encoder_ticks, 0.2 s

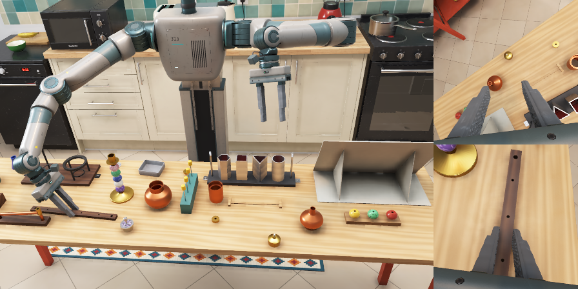R joints 70 46 -96 50 -57 64 -95, 690 -422 17, 4 45 -89, 100 -8 0, 23. L joints 110 62 -93 120 -99 89 31, 598 357 399, 41 9 -91, -38 -89 -26, 58. Torso joints 744. Base. Camera 1675 326 1049, -81 -12 -57, -11 99 -6
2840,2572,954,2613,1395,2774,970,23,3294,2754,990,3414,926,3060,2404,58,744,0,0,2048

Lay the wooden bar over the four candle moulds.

2853,2583,952,2635,1390,2778,986,13,3294,2754,990,3415,926,3060,2404,58,745,0,0,2048
